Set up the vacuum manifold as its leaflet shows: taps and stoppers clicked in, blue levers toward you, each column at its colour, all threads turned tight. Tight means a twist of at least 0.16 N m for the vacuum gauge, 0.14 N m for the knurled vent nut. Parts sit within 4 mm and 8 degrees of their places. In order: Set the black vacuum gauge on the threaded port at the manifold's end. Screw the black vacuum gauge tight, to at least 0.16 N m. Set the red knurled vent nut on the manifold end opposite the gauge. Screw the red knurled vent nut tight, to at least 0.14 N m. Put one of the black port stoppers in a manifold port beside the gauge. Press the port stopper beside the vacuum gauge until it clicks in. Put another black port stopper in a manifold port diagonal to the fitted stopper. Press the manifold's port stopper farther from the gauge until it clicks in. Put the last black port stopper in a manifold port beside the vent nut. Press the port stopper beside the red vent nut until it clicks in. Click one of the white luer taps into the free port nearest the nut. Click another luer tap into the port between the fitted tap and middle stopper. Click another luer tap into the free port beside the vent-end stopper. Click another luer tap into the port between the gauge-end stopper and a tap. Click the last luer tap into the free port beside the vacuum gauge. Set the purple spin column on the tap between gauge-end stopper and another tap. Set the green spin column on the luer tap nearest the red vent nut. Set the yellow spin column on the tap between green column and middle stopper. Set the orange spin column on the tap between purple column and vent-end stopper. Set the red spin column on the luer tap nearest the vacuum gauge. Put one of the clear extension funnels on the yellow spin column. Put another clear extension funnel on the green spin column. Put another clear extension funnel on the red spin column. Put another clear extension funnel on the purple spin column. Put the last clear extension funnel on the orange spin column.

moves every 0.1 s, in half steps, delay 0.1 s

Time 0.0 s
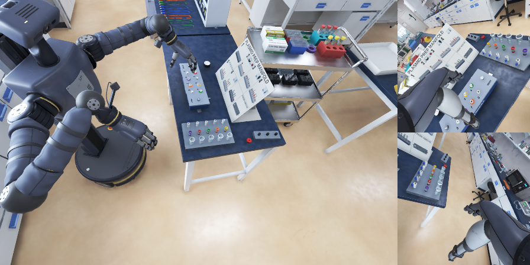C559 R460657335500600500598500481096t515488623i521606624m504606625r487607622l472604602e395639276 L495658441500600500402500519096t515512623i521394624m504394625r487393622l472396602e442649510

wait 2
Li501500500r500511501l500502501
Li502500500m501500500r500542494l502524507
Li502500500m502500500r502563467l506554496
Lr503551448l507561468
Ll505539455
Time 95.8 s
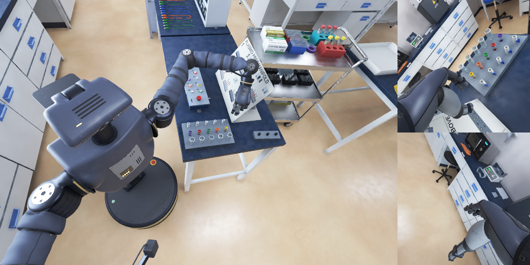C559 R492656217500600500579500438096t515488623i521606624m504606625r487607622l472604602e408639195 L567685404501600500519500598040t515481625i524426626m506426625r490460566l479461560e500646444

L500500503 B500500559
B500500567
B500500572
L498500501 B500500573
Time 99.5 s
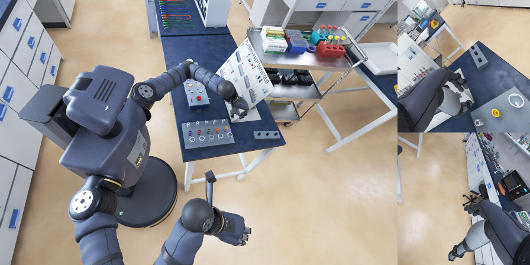C559 R539657261500600500599500483096t515488623i521606624m504606625r487607622l472604602e475640202 L573689390499600500402499478027t515474624i524432625m506432625r490460566l479461560e506669447

L601526457502450499500
L600528463503452500500
L591532470503458500500
L578534480502466499500
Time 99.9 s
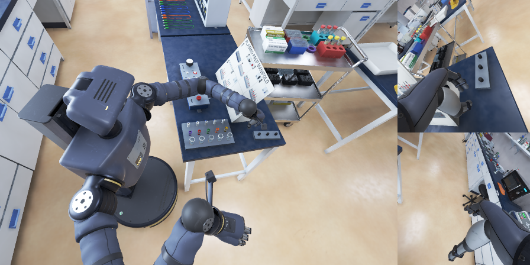C559 R539657262500600500599500483096t515488623i521606624m504606625r487607622l472604602e475639202 L597695380499600500419499441027t515474624i524432625m506432625r490460566l479461560e527673419

L553528490502478499500e524494446
L529522498502488499500e510496474
L511512501
L501506502500498500500
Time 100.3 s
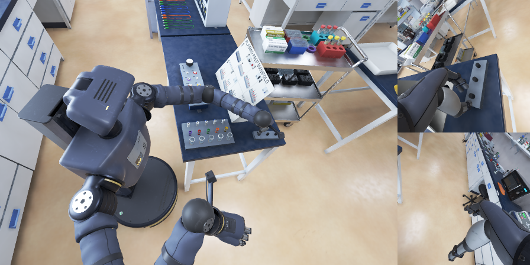C559 R539657261500600500599500483096t515488623i521606624m504606625r487607622l472604602e475640202 L607700377499600501428500430027t515474624i524432625m506432625r490460566l479461560e530672412

hold
hold
L498512501t500496500i500504500m500504500
L497522500i500505500m500505500
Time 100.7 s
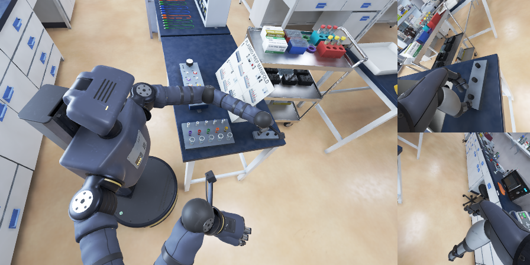C559 R539657261500600500599500483096t515488623i521606624m504606625r487607622l472604602e475639202 L607701377499600500428500430027t515474624i524432625m506432625r490460566l479461560e530673412

L499524498t500496500i500505500
L500518500t500497500i500505500m500505500
L500512500t500497500i500505500m500505500
L500506500t500497500i500505500m500505500
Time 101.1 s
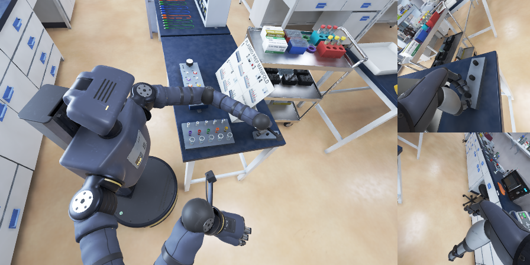C559 R539657262500600500599500483096t515488623i521606624m504606625r487607622l472604602e475639202 L607705377499600501428500430017t515470624i524438625m506438625r490460566l479461560e530675412

Lt500497500i500505500m500505500
Lt500497500i500506500m500505500
Lt499496500i500506500m500505500
Lt499500500i500502500m500501500
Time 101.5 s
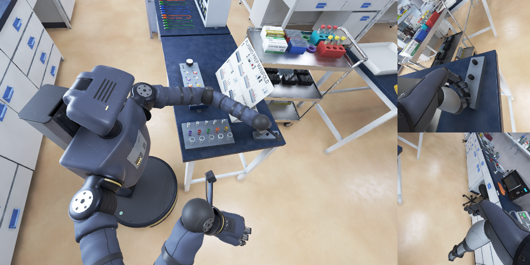C559 R539657262500600500599500483096t515488623i521606624m504606625r487607622l472604602e475639202 L607706377499600501428500430008t516467624i524444626m506444626r490460566l479461560e529675412

Lt500495498i499502498m500502498r500500499l500500499
Lt501490497i498504498m500505497r500500497l501500497
L500498500t502487496i498505498m500506497
L500488500t501488496r500500497l501499497
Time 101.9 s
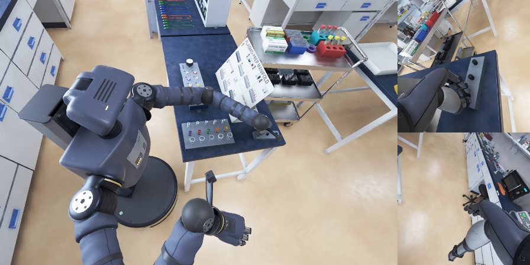C559 R539657262500600500599500483096t515488623i521606624m504606625r487607622l472604602e475639202 L607706377499600501428500430006t515466624i524446625m506444625r490460565l479461559e529675412

L498474501t501488496i499507497m500507497r500500497l501500497
L488452504500508500500r500500497l500500498
L473434508500520500500r500500497l500500498
L449430519500538500500i498506498r500500497l500500498
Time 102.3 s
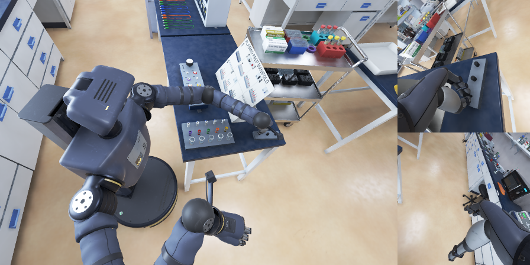C559 R539657261500600500599500483096t515488623i521606624m504606625r487607622l472604602e475639202 L606700377499600501427500432005t516465624i524446625m507445625r490460561l479461555e530673413

L425436530500554500500e455480598
L409448540500564500500r500499498l500499498
L403458545498568501500
L404470549500568503500
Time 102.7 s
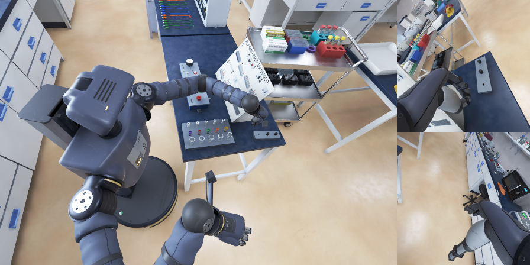C559 R539656262500600500599500483096t515488623i521606624m504606625r487607622l472604602e475639202 L589686384501600501405501468005t516465624i524446626m507445625r491460558l479460552e516669437

L405476553500568503500r499499499l500499499
L406482558498566501500
L405484563498562501500
L407488566498558501500m499507497r500499499
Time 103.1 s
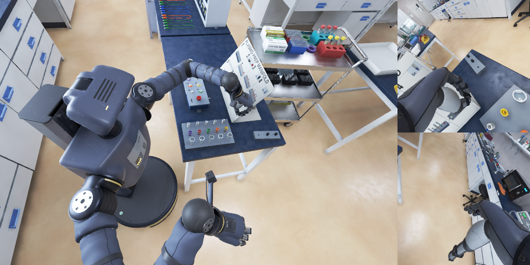C559 R539657261500600500599500483096t515488623i521606624m504606625r487607622l472604602e475639202 L571681394500600501401500510005t516465624i524446626m507445625r490459557l478459551e499665453

L410490570498556501500
L414492572498550501500
L416492575498544501500e358416519
L419496578498538501500e376438502
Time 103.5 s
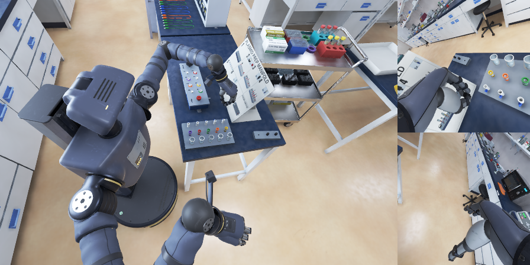C559 R539657262500600500599500483096t515488623i521606624m504606625r487607622l472604602e475639202 L552679408501600501413500549005t516465624i524446626m506445625r490458556l478459551e468649465

L422498583498532501500
L425502586498524501500
L428504586498516501500
L430506589500510500500
